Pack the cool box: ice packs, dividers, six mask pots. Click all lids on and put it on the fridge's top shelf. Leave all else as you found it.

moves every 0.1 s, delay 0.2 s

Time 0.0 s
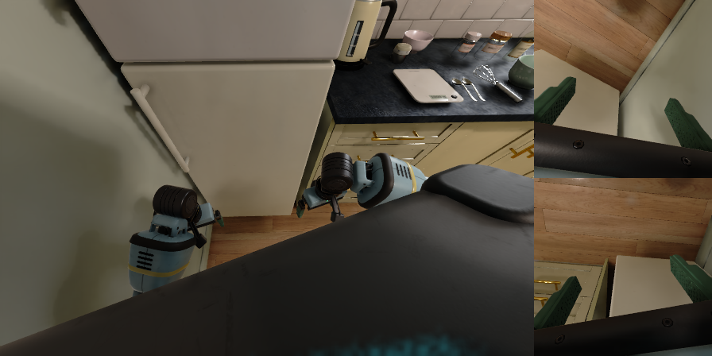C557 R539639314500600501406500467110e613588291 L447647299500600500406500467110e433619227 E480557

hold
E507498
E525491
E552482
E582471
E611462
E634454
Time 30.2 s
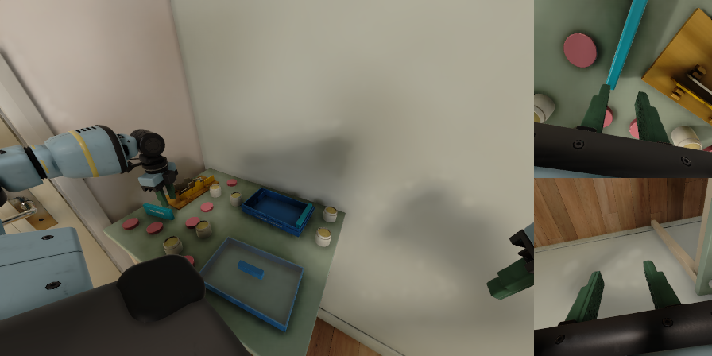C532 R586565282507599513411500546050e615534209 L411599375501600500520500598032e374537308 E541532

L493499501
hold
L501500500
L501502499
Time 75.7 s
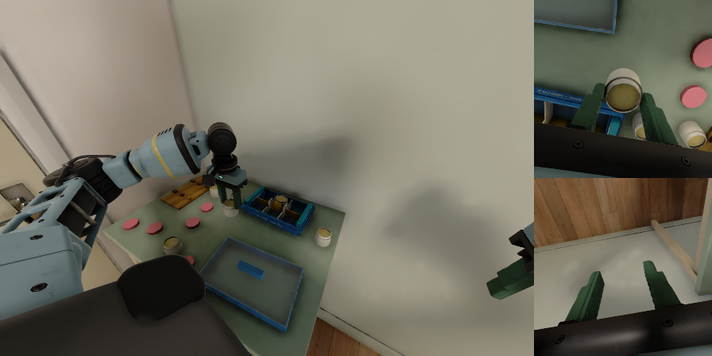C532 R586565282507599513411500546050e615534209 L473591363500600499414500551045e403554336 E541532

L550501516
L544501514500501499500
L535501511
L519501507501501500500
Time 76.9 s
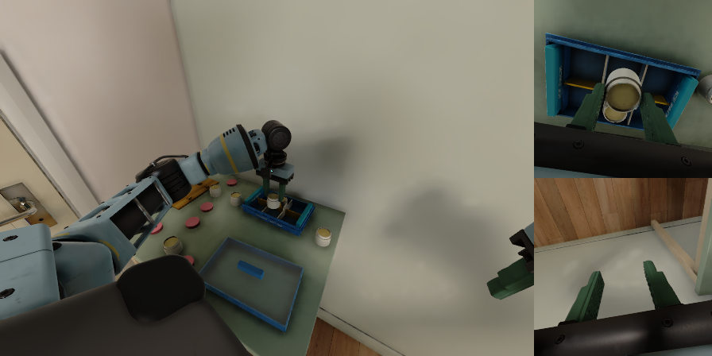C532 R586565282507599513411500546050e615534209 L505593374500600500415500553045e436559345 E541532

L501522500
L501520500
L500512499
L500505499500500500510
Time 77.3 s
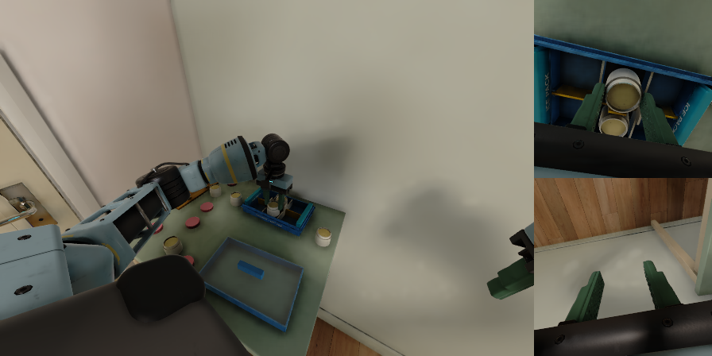C532 R586565282507599513411500546050e615534209 L505603374501600500415501553045e435563344 E541532

L500502500500500500507
hold
hold
L500499500
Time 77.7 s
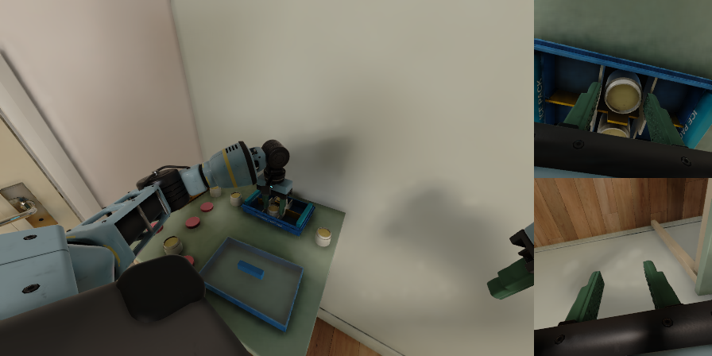C532 R586565282507599513411500546050e615534209 L506607374501600500415501553051e434565344 E541532

L500494500
L498488499
L492483496500501500500
L484481493500503500500e483489500
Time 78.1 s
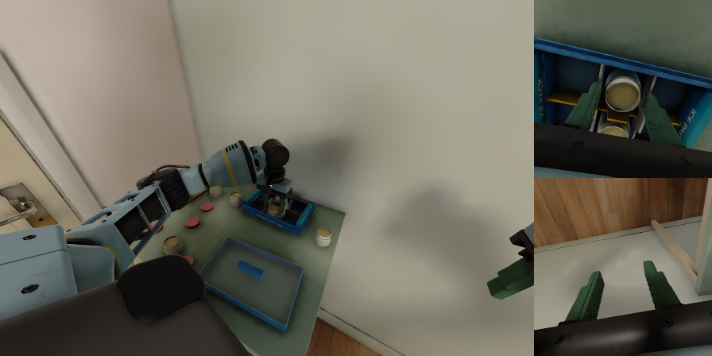C532 R586565282507599513411500546050e615534209 L505605374501600500415501553052e435564344 E541532

L469487487500506500500
L457495480500508500506
L451500477499509500500
L451501477499509500500
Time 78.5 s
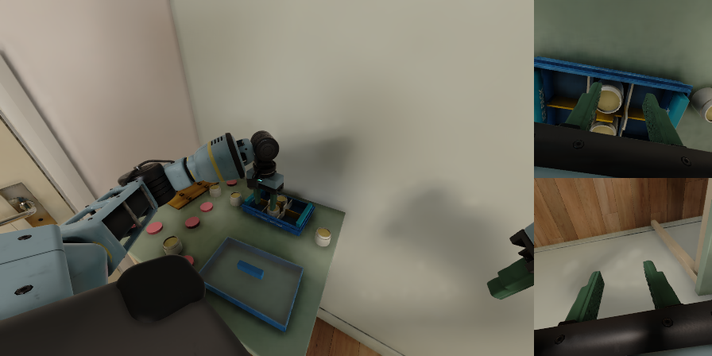C532 R586565282507599513411500546050e615533209 L495599369501600500419500558052e426560343 E541532

L451501477499509501500
L451501477500509501500
L451501478500509500500
L451500478499509500500
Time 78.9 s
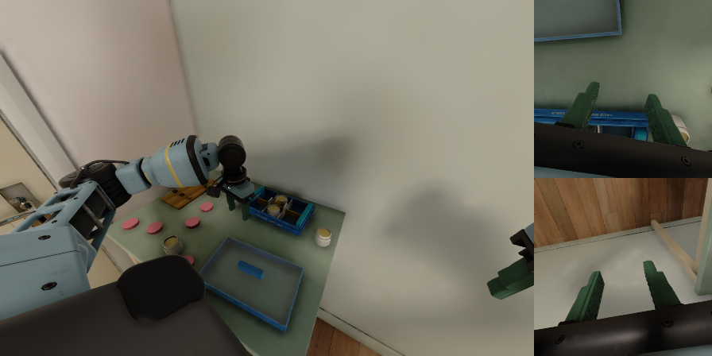C532 R586565282507599513411500546050e615534209 L474599359501600500428500569058e404556336 E541532

L451500477499509500500
L452500477500509500500
L452500478500509500500e466468454
L452500478499508501500
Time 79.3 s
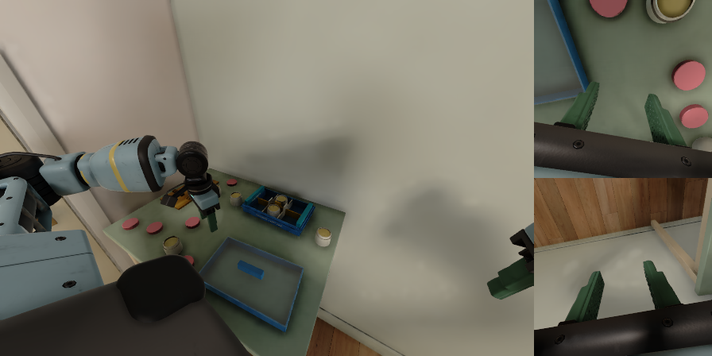C532 R586565282507599513411500546050e615534209 L452600349501600500438500578058e383544321 E541532

L457500481499507501500
L466501484500506500500
L481500491500504500500
hold
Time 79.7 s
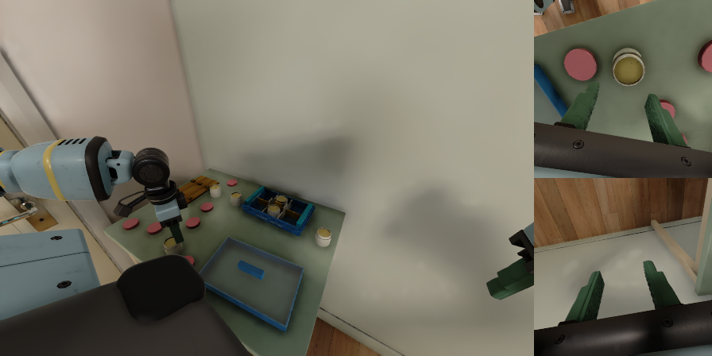C532 R586565282507599513411500546050e615534209 L433600341501600500447500585058e370531301 E541532

hold
hold
L499509500
L499517500
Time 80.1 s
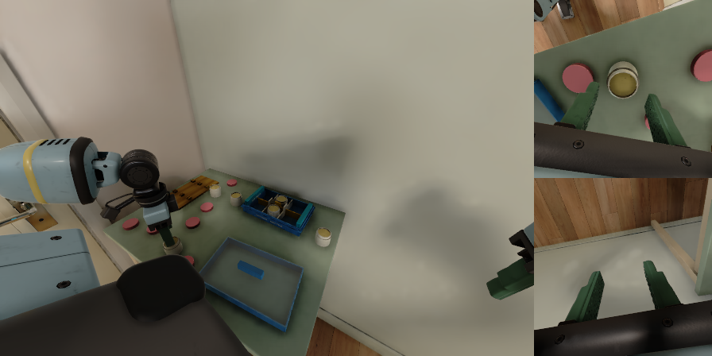C532 R586565282507599513411500546050e615534209 L430600339501600500449500586058e368528295 E541532

L500518500
L500515500
L500509500
hold
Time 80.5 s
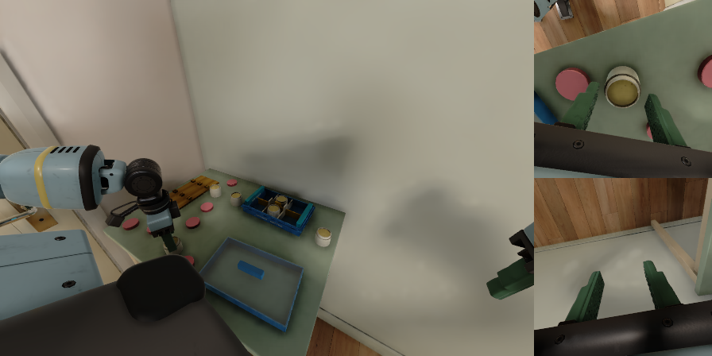C532 R586565282507599513411500546050e615534209 L430607339500600500449501586058e369528296 E541532

hold
L500500500500500501460
L500500500500500501460
L500500500500500500460
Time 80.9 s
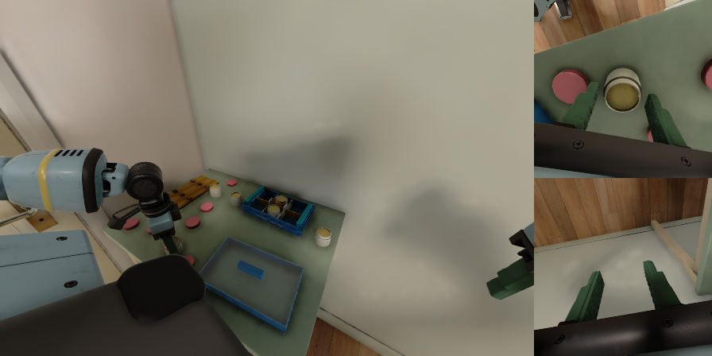C532 R586565282507599513411500546050e615534209 L430608339500600500449500586058e369528297 E541532

L500500500500500500460
L500498500500500500490
L500486500500500500490e498501495
L501472501500500500490e496500492
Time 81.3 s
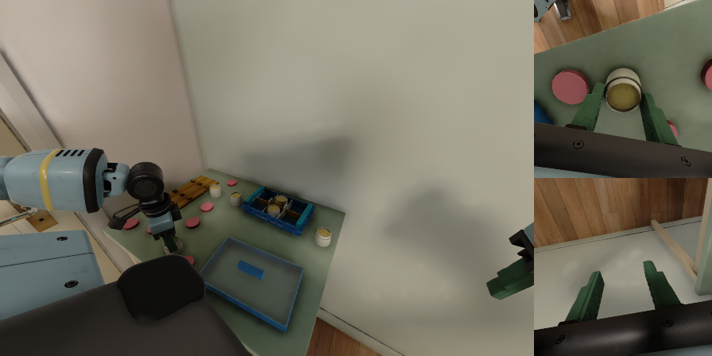C532 R586565282507599513411500546050e615534209 L430608339500600500449500586045e369529298 E541532

L508462502500503500500e499502499
L517461505500506500500
L532476510500511500500
L545493514499516500500
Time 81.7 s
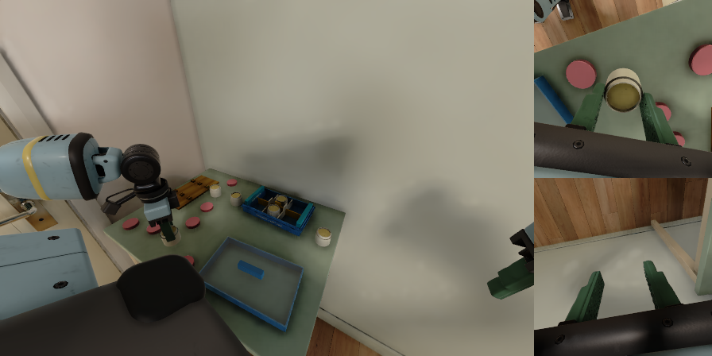C532 R586565282507599513411500546050e615533209 L432595340500600500452500588045e369529296 E541532

L550502515499518500500
L551502515500517499500
L550501514500517499500
L550501514501517500500
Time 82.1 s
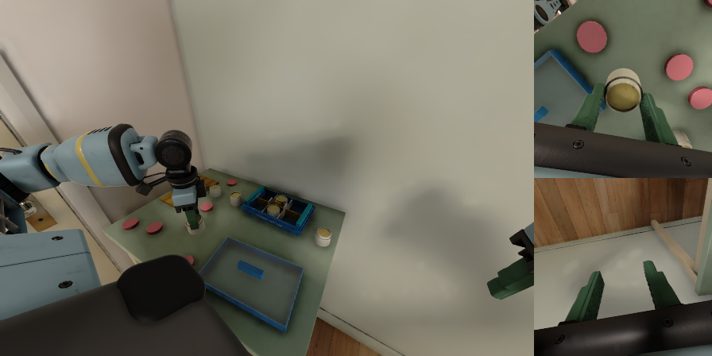C532 R586565282507599513411500546050e615533209 L451591345500600499474501596045e378538314 E541532

L550501515501517500500e548529536
L550501515500518500500
L550501515500518500500
L550502514500517499500
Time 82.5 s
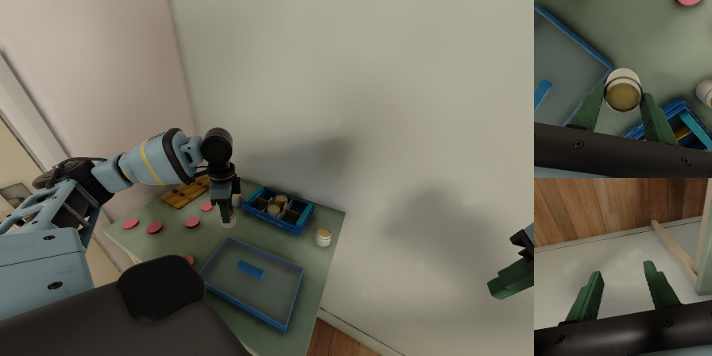C532 R586565282507599513411500546050e615533209 L473591352500600499500501600045e397553332 E541532

L550501514500517499500e548503517
L550501515501518500500e546494514
L550501515501518499500e546492511
L549502514500517499500e547494508
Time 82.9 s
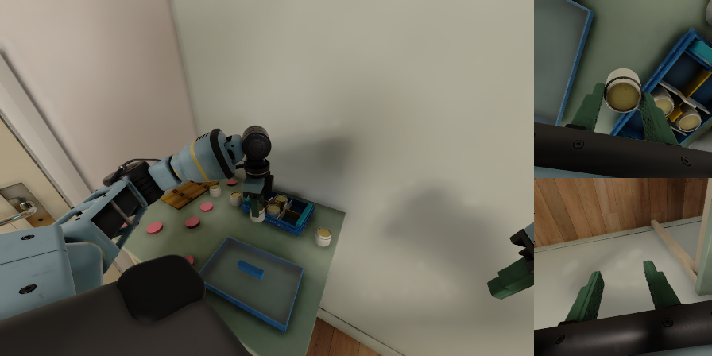C532 R586565282507599513411500546050e615534209 L495592358500600499527501596045e420559342 E541532

L543501513500515499500
L535500511501512499500
L520500506501507499500
hold
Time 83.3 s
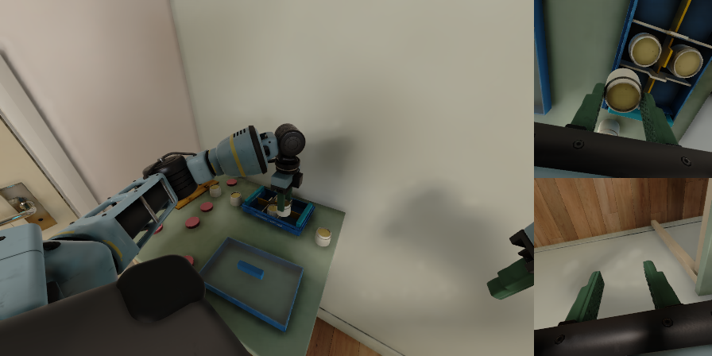C532 R586565282507599513411500546050e615534209 L515592364500600499550501587045e440556346 E541532

L499500501500500500500
hold
L500500500
L500501500
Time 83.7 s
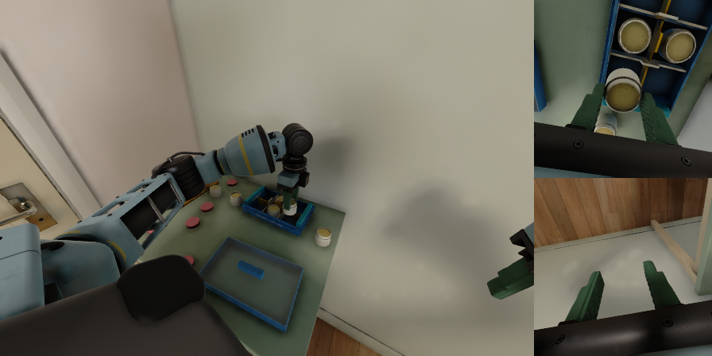C532 R586565282507599513411500546050e615533209 L518592365500600500553500585045e446556346 E541532

L501509500
L501517500501500500500
L501522500
L500522500
L500522500
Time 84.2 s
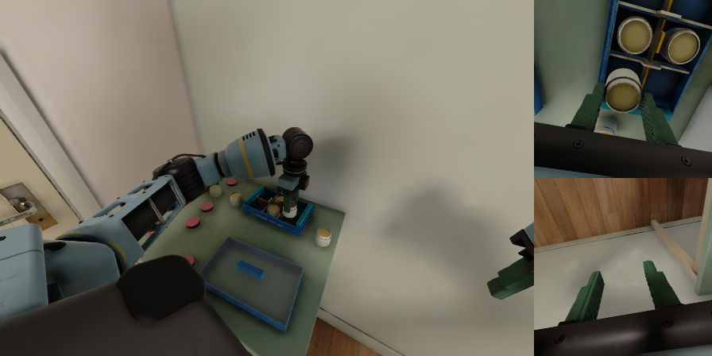C532 R586565282507599513411500546050e615533209 L519596365500600500553500585045e446558346 E541532

L500520500
L500512500
L500505500500500500510
L500503500500500500507
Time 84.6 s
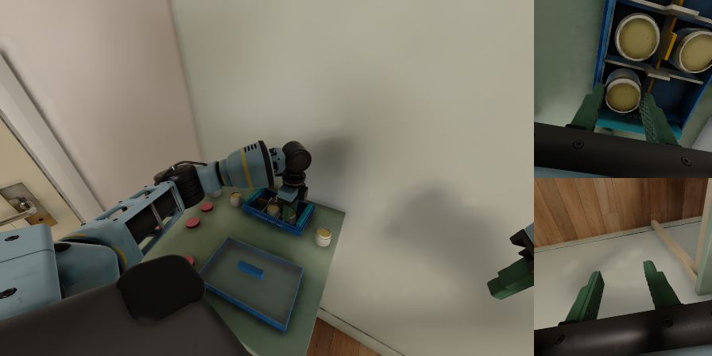C532 R586565282507599513411500546050e615533209 L519605365500600500553500585045e445562345 E541532

L499503499500500500500
L500503501
L500502501
L500498501
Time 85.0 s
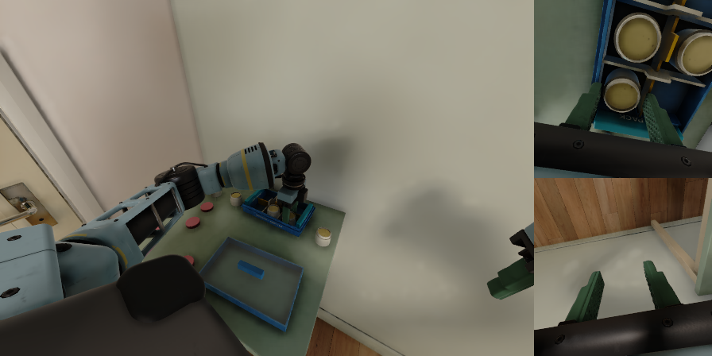C532 R586565282507599513411500546050e615534209 L519606365500600500553500585052e445562345 E541532

L501492500
L505483497500498499500
L511480492499496498500
L523487483498492496500
L534497475497489495506e521501498
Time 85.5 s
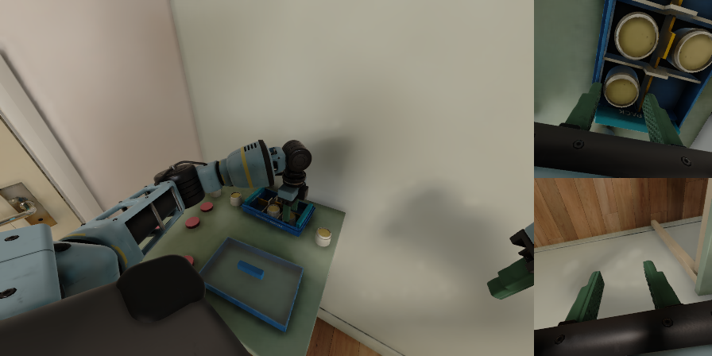C532 R586565282507599513411500546050e615533209 L520602364500600500552500585052e445561345 E541532

L539502472497487494500e524503497
L539501472497486494500
L533502476498488494500
L526501482499491495500
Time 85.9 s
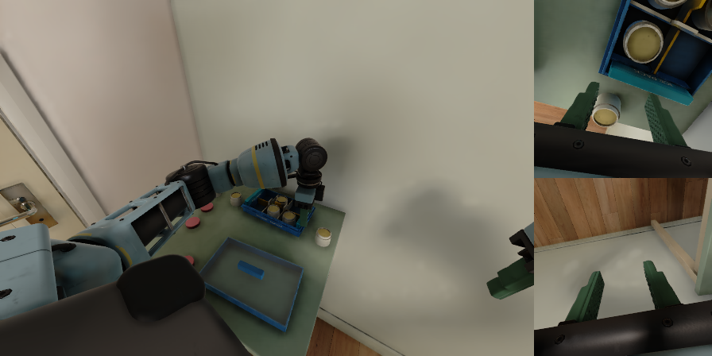C532 R586565282507599513411500546050e615534209 L533599355508600497538500592058e453561344 E541532

L514501490
L505500497499499499500
L500500500
hold
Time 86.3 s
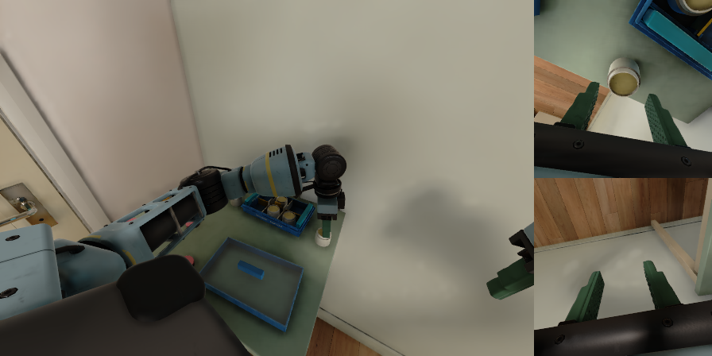C532 R586565282507599513411500546050e615534209 L544600347514599497525500597058e461564343 E541532

L500501500
L500507500
L500514500
L499516500
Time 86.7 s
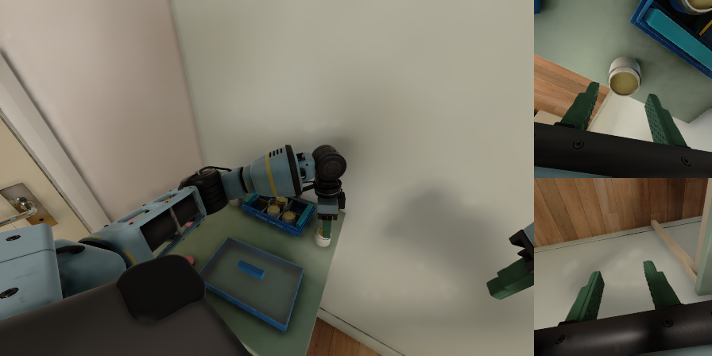C532 R586565282507599513411500546050e615534209 L544600347515599496525500597058e461564343 E541532

L499514500
L500508500
L500503500
hold
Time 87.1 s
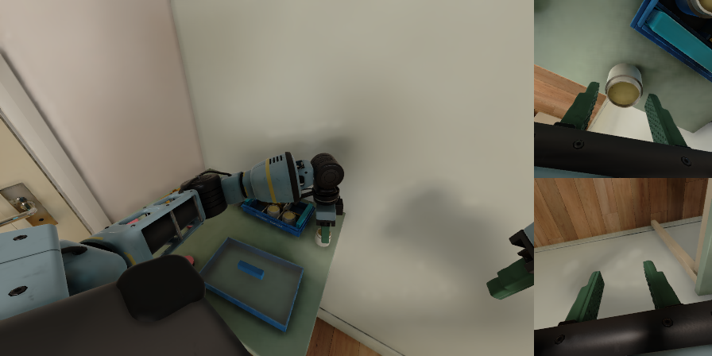C532 R586565282507599513411500546050e615534209 L544606347515599496525500597058e460567342 E541532

L500500500500500501460
L500500500500500501460
L500500500500500500460
L500500500500500500490
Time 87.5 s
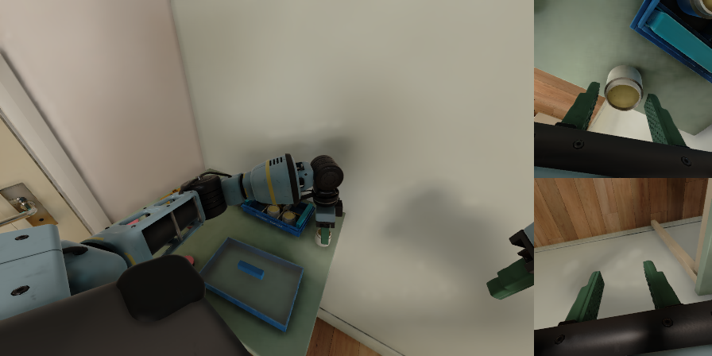C532 R586565282507599513411500546050e615534209 L544607347514599496525500597049e460567342 E541532

L500498500500500500490
L500486500500500500490
L500472502
L496463509500498500500
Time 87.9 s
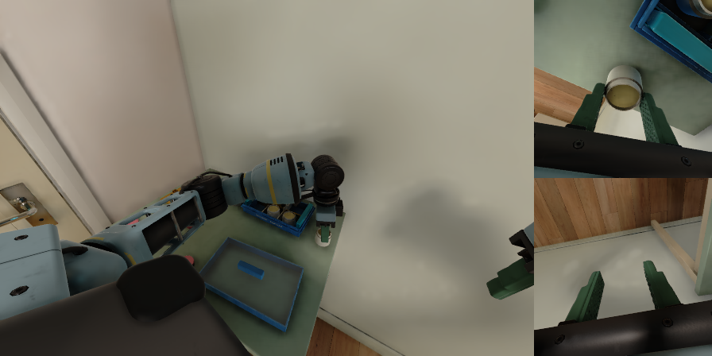C532 R586565282507599513411500546050e615534209 L544606347514599496525501597045e460567342 E541532

L490463518500496500500
L483477531500494500500e488484505
L478493542500492500500e483490505
L476501546500491500500e484494504
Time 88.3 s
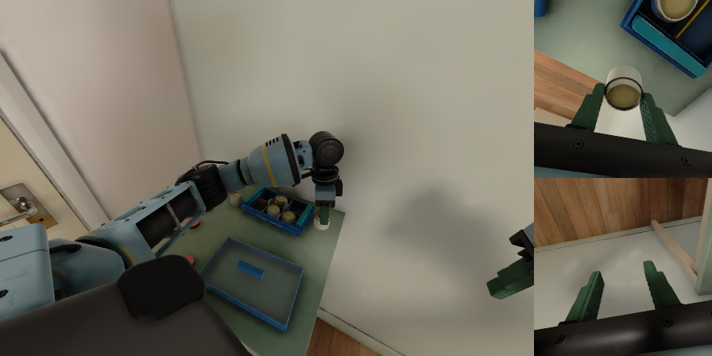C532 R586565282507599513411500546050e615534209 L541591352515599497521500598045e460561344 E541532

L476502546501491500500
L479501540501492500500
L483501531500493500500
L491500517
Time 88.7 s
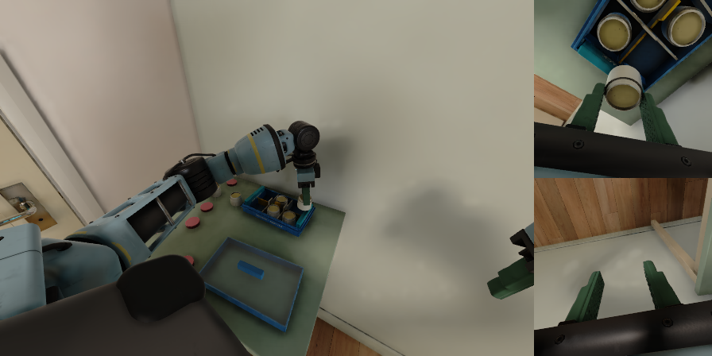C532 R586565282507599513411500546050e615533209 L531591372515599498508500600045e453557345 E541532

L497500505
L500500500
hold
L501502500
L501509500
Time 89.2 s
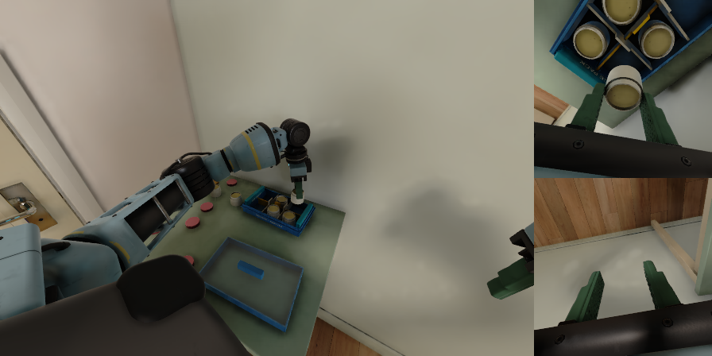C532 R586565282507599513411500546050e615534209 L527591378515599499504501600045e451557345 E541532

L501518500501500500500
L501523499
L500523499
L500522500
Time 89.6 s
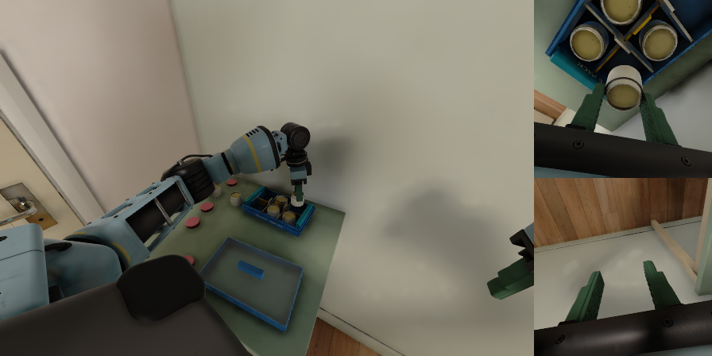C532 R586565282507599513411500546050e615534209 L528595378515599500504500600045e451558345 E541532

L500519500
L500512500
L500505500500500500510
L500502500500500500507
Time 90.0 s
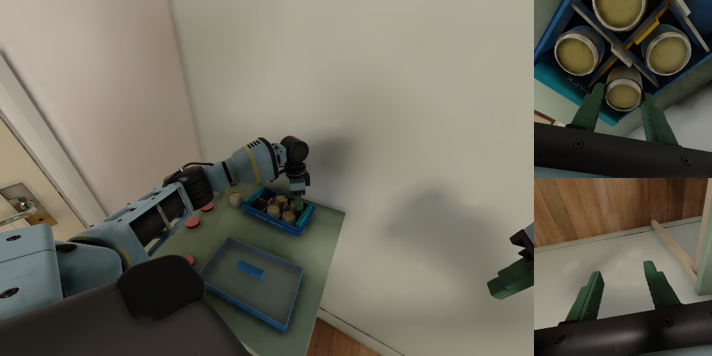C532 R586565282507599513411500546050e615534209 L528605378515599500504500600045e451563344 E541532

hold
hold
L500501500
L500496500
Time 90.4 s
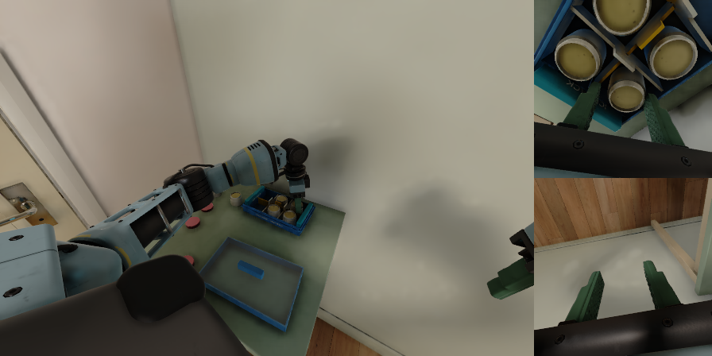C532 R586565282507599513411500546050e615534209 L528606378515599500504500600054e451564344 E541532

L499490501
L494483503
L485481505500500501500
L471487510500499502500
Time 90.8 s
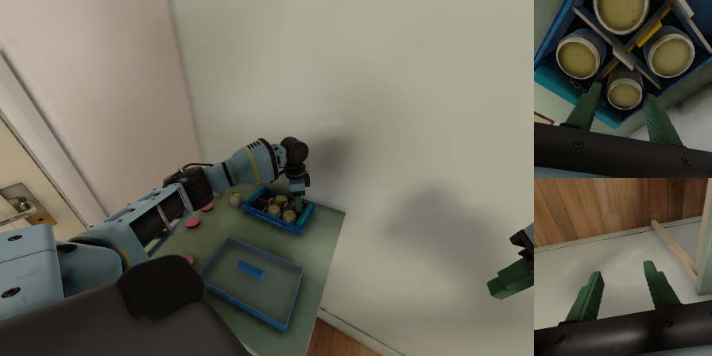C532 R586565282507599513411500546050e615534209 L528604378515599500504500600052e450563344 E541532

L458496515500499502506e470494502
L452501517500499502500e466494501
L452500517500500503500
L453501517500500503500
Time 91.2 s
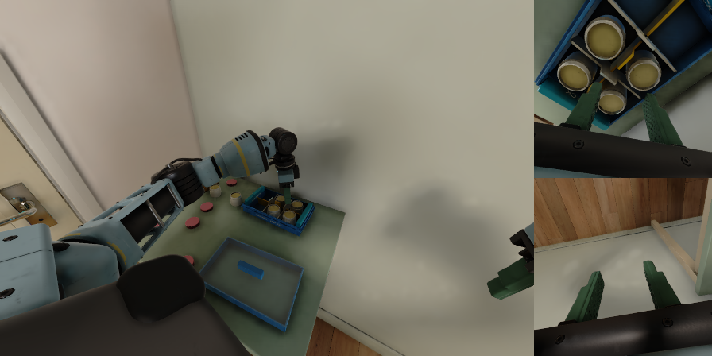C532 R586565282507599513411500546050e615534209 L516599383513599500503500600052e442560345 E541532

L453500517500499503500
L452500517500499503500
L452500517500499502500
L453501517500499502500
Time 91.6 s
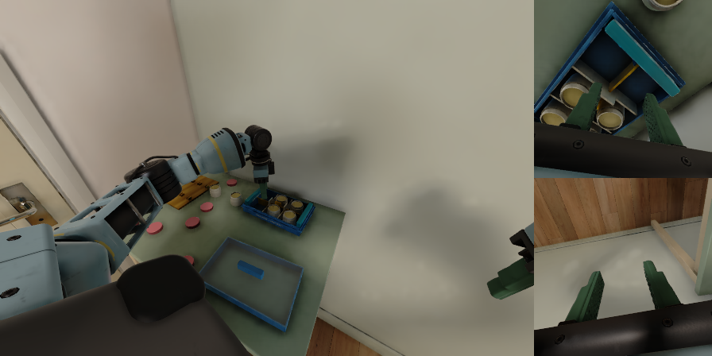C532 R586565282507599513411500546050e615534209 L495599390509600500502500600052e428558344 E541532

L453500517500499503500
L453500517500499503500
L452500518500499503500
L452500517500500503500e485493495
